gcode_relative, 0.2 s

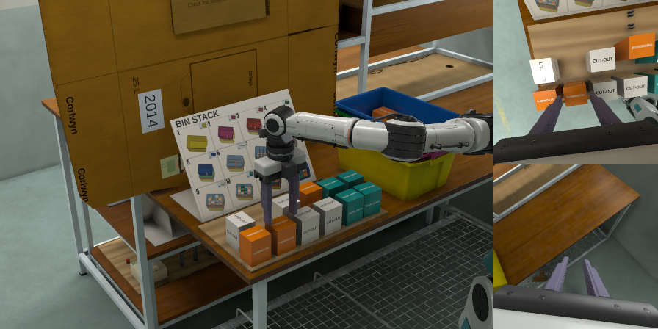R 425 -328 1208, 44 9 -89, -20 -96 -20, 38. L 48 717 1013, 0 -1 -100, 51 -86 1, 69. Base. Camera -1343 894 1869, 89 -6 -45, -8 -100 -2

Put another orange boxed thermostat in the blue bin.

T2 G91 G1 X-0.4 Y0.9 Z-5.2 A0.4 B0.0 C0.1 S68.6
